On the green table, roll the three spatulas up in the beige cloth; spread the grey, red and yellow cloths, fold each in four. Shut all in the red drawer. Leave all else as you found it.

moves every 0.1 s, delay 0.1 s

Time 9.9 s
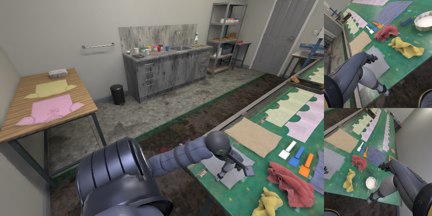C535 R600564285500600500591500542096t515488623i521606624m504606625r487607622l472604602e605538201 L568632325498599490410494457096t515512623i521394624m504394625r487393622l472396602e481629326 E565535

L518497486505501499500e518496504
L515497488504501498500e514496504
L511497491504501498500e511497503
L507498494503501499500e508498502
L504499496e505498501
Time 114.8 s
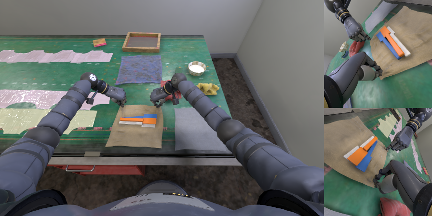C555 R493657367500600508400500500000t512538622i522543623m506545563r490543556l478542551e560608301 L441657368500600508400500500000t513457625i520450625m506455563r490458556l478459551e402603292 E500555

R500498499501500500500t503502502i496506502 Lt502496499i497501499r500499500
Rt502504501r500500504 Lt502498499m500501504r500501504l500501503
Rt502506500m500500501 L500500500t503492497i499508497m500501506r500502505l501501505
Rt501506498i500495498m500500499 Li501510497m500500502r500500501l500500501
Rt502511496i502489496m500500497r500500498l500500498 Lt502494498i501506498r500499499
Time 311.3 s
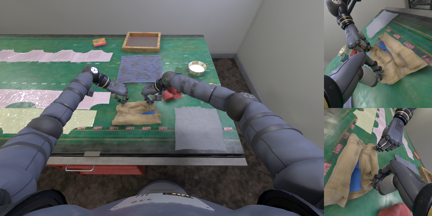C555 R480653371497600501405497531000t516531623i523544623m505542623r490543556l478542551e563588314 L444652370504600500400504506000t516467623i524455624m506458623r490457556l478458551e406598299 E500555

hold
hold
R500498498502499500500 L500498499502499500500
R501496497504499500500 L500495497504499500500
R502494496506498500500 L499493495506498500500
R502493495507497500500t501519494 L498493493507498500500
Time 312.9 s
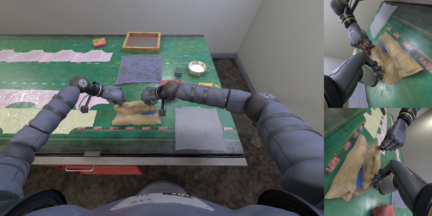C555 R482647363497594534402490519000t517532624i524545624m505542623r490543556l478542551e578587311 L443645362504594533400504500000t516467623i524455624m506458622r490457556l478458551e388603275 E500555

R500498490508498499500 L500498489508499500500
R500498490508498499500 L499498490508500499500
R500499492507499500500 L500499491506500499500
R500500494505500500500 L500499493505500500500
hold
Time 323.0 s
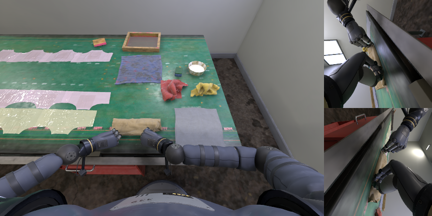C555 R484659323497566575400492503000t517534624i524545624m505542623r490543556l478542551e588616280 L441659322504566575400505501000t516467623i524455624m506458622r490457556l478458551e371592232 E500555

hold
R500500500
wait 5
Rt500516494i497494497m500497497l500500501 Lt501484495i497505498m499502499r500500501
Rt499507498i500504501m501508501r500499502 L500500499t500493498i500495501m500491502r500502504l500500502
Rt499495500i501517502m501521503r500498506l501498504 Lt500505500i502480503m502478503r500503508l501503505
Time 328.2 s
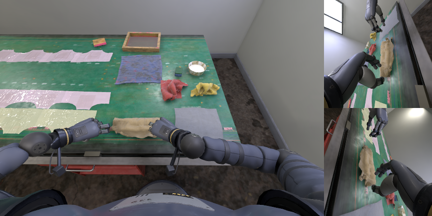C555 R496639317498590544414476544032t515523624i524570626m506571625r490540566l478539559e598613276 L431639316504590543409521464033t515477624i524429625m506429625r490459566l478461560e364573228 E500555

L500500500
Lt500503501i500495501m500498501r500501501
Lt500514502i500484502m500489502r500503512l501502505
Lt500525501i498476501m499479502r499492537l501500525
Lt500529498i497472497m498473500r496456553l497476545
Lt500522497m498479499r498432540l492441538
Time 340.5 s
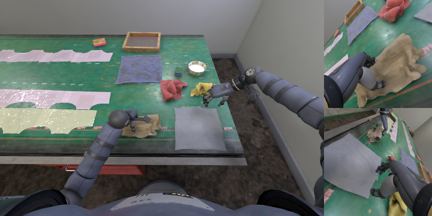C555 R568643358496600500400496504054t515512624i524581626m506581625r490540566l478539559e617579288 L463658337500600491499491400033t515487624i521440624m504440624r488434621l473435610e423631251 E500555

L499501502t500486498i500506499m500504500l500501500
Lt501485498i500507499m500504500
L499502502t501485498i500508498m500504499
L499501502t501485498i500508498m500504499l500501500
Lt501484498i500508498
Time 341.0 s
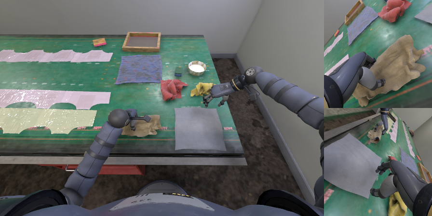C555 R568643359496600500400496504054t515512624i524581626m506581625r490540566l478539559e617579288 L463657337500600490500490400022t516482624i521445624m504447623r488435621l473436609e423631252 E500555

Lm500502500
L500501501t500486498i499507498m500502500l500501500
Lt500487498i499508498m500503500
L500501501t500487498i499509498m500504500
L499501501t500487497l499501500
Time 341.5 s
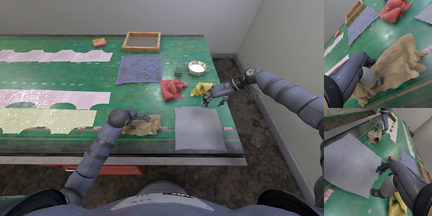C555 R568643358496600500400496504054t515512624i524581626m506581625r490540566l478539559e617579288 L463657337500600491500491400015t516477624i521446625m504449624r488435621l473437609e423631252 E500555

L499501501t500486497i500510497m500504499
Lt500485497i500510497m501505499
L500501501l500502500
Lt500484497i499511496
L500501500m500505498
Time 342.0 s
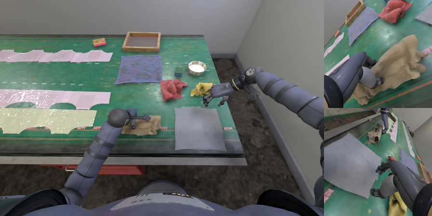C555 R568643358496600500400496504054t515512624i524581626m506581625r490540566l478539559e617579288 L463657337500600491500491400014t516478624i522447626m505451625r488435621l472439609e423631252 E500555

Lt501483497l500502500
L500501500
hold
L500500501t501482496i498511496m500505498l500502500
hold
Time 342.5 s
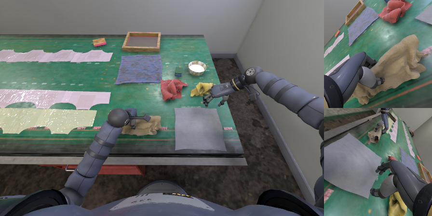C555 R568643358496600500400496504054t515512624i524581626m506581625r490540566l478539559e617579288 L463656337500600491500491400014t516478624i522448626m504451625r488435621l472441609e423631252 E500555

hold
L500501500i500511496m501505498l500502500
hold
Lt501481496i499512496
Ll500501499
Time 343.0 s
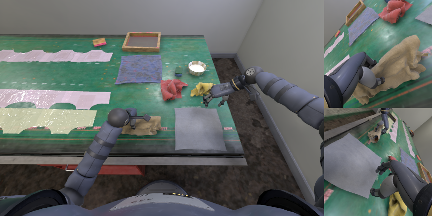C555 R568643358496600500400496504054t515512624i524581626m506581625r490540566l478539559e617579288 L463656337500600491500491400014t516479625i522448626m504452626r488435621l472444610e423631252 E500555

Lt500480496m500505498l500501499
Li499512495m500505497l500501500
Ll500499500
L500499500
L500498500502500500500l500501500
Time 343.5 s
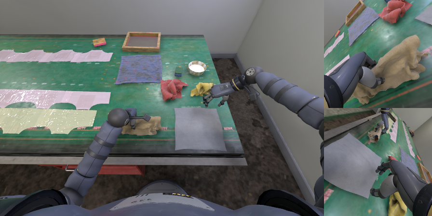C555 R568643358496600500400496504054t515512624i524581626m506581625r490540566l478539559e617579288 L463656337500600491500491400013t516478625i520449626m503452626r488435621l473445609e423631252 E500555

L500497501503500500500l500499500
L500495501504500500500
L500493500505500499500l500500501
L500492500506500499500l500499500
R500499500 L500492500506500500500l500501500
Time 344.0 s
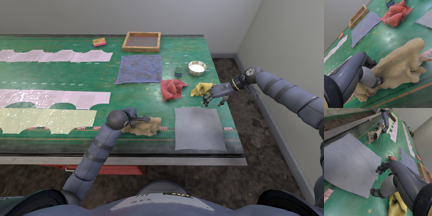C555 R568643358496600500400496504054t515512624i524581626m506581625r490540566l478539559e617579288 L463653338501600499500499400012t515477625i521449626m503451626r488435621l473444609e422631249 E500555

L500493500505500500500
L500493500505500500500
L499493501506500500500
L500493501506501500500
L499494500506500500500
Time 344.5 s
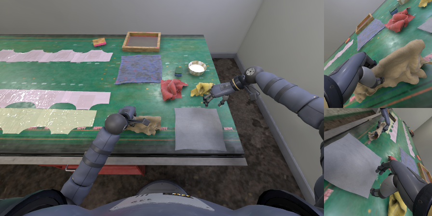C555 R568643358496600500400496504054t515512624i524581626m506581625r490540566l478539559e617579288 L463650338500600509499509400012t514477625i521449626m503451626r488435621l473445609e421631246 E500555

L499495500506500500500
L499495501505500500500
L500497501503500500500
Lt502480495
hold
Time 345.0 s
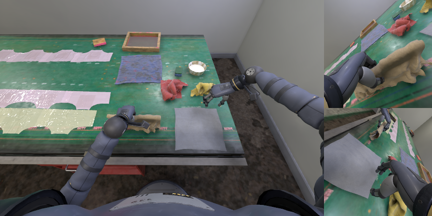C555 R568643358496600500400496504054t515512624i524581626m506581625r490540566l478539559e617579288 L463648339500599517499517401012t514478625i521449626m503451626r488435621l473445609e420631243 E500555

hold
hold
hold
L496495501502500500500
L493490503503500500500
L489488504504500500500
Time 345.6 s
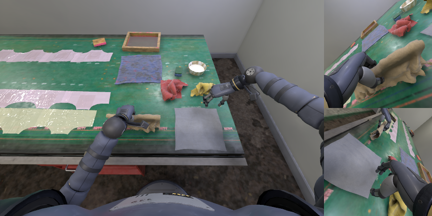C555 R568643358496600500400496504054t515512624i524581626m506581625r490540566l478539559e616579288 L462647339500598519499519402012t514477625i521449626m503451626r488435621l473445609e419631243 E500555

L486488505505500500500
L485492504506500500500
L483497504505500500500
L482499504505500500500
L481500503505499500500
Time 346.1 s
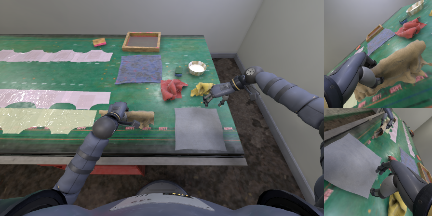C555 R568643358496600500400496504054t515512624i524581626m506581625r490540566l478539559e617579288 L453642342500596528499528404012t514477625i521449626m503451626r488435621l473445609e413629241 E500555

L481500503504499500500
L481500503504500500500
L479500503505500500500
L479500503504500500500
L479500503504500500500e483490493
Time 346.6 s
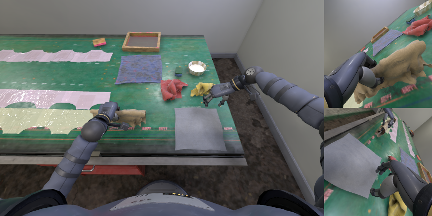C555 R568643358496600500400496504054t515512624i524581626m506581625r490540566l478539559e617579288 L442643345500593536500536407012t514477625i521449626m503451626r488435621l473445609e406626235 E500555

L478500502504500500500e483490492
L478500502504500500500
L478500503504500500500
L477499503504500500500
L477500502504500500500
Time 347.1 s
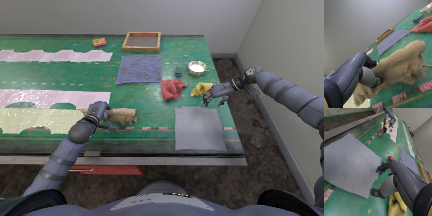C555 R568643358496600500400496504054t515512624i524581626m506581625r490540566l478539559e617579288 L429643347501590544500544410012t514477625i521449626m503451626r488435621l473445609e397620230 E500555

L477500502504500500500
L477499502504500500500
L477500502504500500500
L478500502504500501500
L478500502504499500500
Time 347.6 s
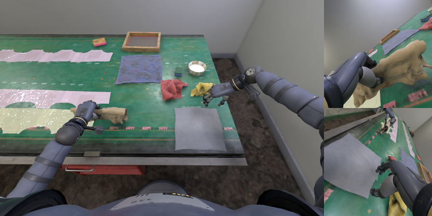C555 R568643358496600500400496504054t515512624i524581626m506581625r490540566l478539559e617579288 L417643348500587550499550413012t514477625i521449626m503451626r488435621l473445609e392616227 E500555

L478500501504499500500
L477500501504500500500
L477499502504500500500
L478500502504500500500
L479501502505500500500
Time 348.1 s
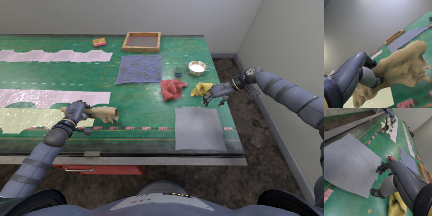C555 R568643358496600500400496504054t515512624i524581626m506581625r490540566l478539559e617579288 L405643350500583556500556417012t514477625i521449626m503451626r488435621l473445609e388612224 E500555

L480502501505500500500
L479503501505500500500
L479505501505500500500
L480506501505499500500
L484505501504499500500
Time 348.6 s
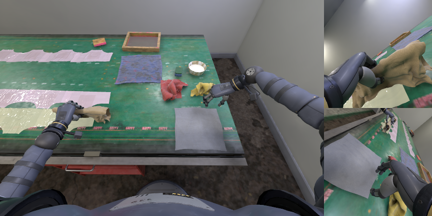C555 R568643358496600500400496504054t515512624i524581626m506581625r490540566l478539559e617579288 L393644351501577564500564423012t514477625i521449626m503451626r488435621l473445609e387610223 E500555

L488504501503500501500
L494502500
hold
hold
hold
hold
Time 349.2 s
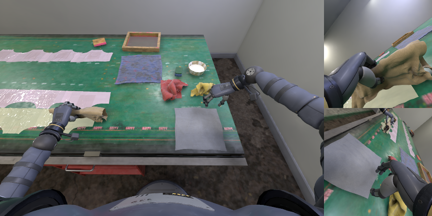C555 R568643358496600500400496504054t515512624i524581626m506581625r490540566l478539559e617579288 L389646351500574567500567426012t514477625i521449626m503451626r488435621l473445609e387610223 E500555

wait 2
L500502499500500499500
L500504498
L500505497
L500506496
L500506495
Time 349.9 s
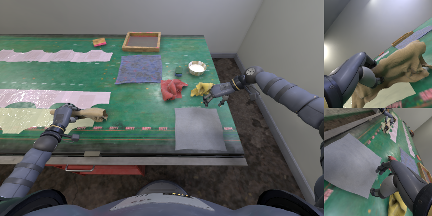C555 R568643358496600500400496504054t515512624i524581626m506581625r490540566l478539559e617579288 L389648350500574567500567426012t514477625i521449626m503451626r488435621l473445609e388611223 E500555

L501504494
L501503494501501500500
L500503493
L499503492
L500503492501500500500
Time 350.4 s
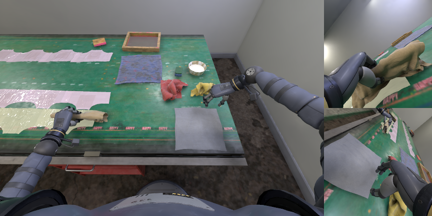C555 R568643358496600500400496504054t515512624i524581626m506581625r490540566l478539559e617579288 L389651347501574567499567426012t515477625i521449626m503451626r488435621l473445609e389611221 E500555

L500502492
L500503491501500500500
L501503491501500500500
L500502492501500500500
L500502492501500500500
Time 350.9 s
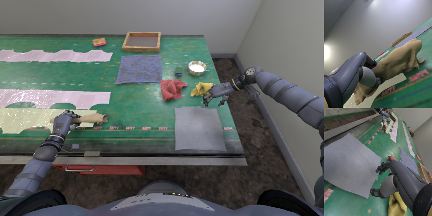C555 R568643358496600500400496504054t515512624i524581626m506581625r490540566l478539559e617579288 L389652342501572569500569428012t515477625i521449626m503452626r488435621l473445609e392612216 E500555

L500503492
L500502492501500500500
L500502492
L500503491
L500502492
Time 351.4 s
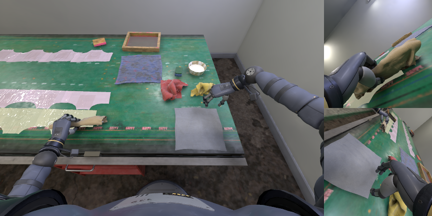C555 R568643358496600500400496504054t515512624i524581626m506581625r490540566l478539559e617579288 L389654338501571570500570429012t515477625i521449626m503452626r488435621l473445609e394612213 E500555

L500502492501500500500
L500502492
L500502493
L501501495
hold
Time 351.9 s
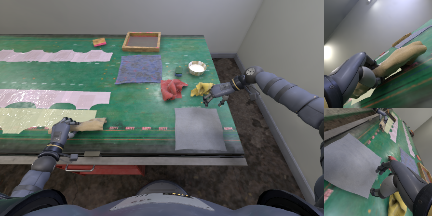C555 R568643358496600500400496504054t515512624i524581626m506581625r490540566l478539559e617579288 L389655334501571571500571429012t515477625i521449626m503452626r488435621l473445609e395612209 E500555

hold
hold
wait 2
L500499500t501484497i500508497m501501499r500497501l499497501
L500498501t500499500i501488502m500482502r500487502l498486502
L499497501t500517500i501469502m499462501r500479502l498472501
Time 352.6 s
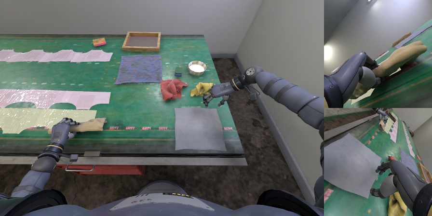C555 R568643358496600500400496504054t515512624i524581626m506581625r490540566l478539559e617579288 L389655334501571571500571429013t515476625i521448626m503450626r488433621l472443610e395612209 E500555

L500497501t500525500i500461500m501459500r500476500l500468498
L500497501t500526499i499471498m501473498r500483499l502478496
L500498501t500519498i499485497m501488498l502488496
L500500501t500517497l501495498
L500500501t500515496
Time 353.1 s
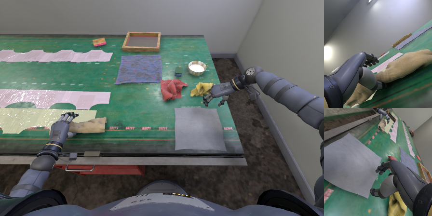C555 R568643358496600500400496504054t515512624i524581626m506581625r490540566l478539559e616579288 L389653335501570571500571430075t515496625i521407626m504407626r487406622l473409609e394611209 E500555

L499501500t500514497
L499501500
L500500500
L500500500
L499500500
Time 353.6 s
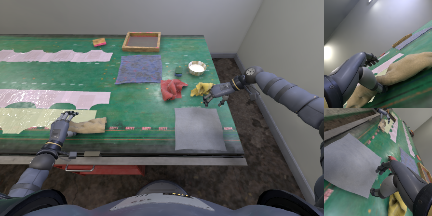C555 R568643358496600500400496504054t515512624i524581626m506581625r490540566l478539559e616579288 L389652336501570571500571430083t515504624i521406625m504406626r487406622l472405607e394611210 E500555

L499500501t500506499
L499499501
L500499501500500501500t499503499
L500499501t499501500
L499498501t499499500
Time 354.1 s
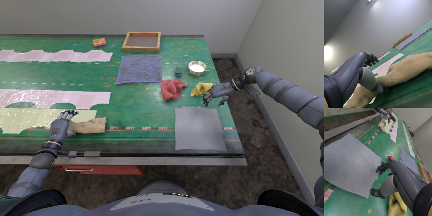C555 R568643358496600500400496504054t515512624i524581626m506581625r490540566l478539559e617579288 L389651336500571571499571429087t516508623i521406625m504406626r487406622l472405607e393611210 E500555

Lt499497500
Lt499495500
Lt499495501
Lt500495501
Lt500495501
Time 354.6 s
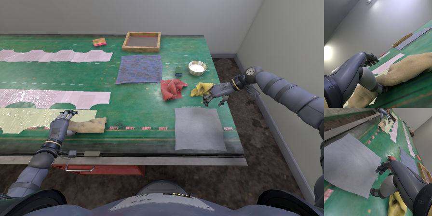C555 R568643358496600500400496504054t515512624i524581626m506581625r490540566l478539559e617579288 L389651337500571571499571429082t514503624i521406625m504406626r487406622l472405607e393611210 E500555

Lt500495500
Lt500496500
hold
hold
L501500498
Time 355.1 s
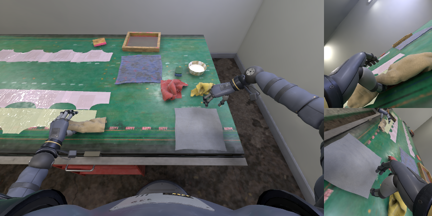C555 R568643358496600500400496504054t515512624i524581626m506581625r490540566l478539559e617579288 L389651337500571571499571429078t515499624i521406625m504406626r487406622l472405607e393611210 E500555

L501500496t501499501
L500499493t501500501
L500499491
L501500491
L501500491
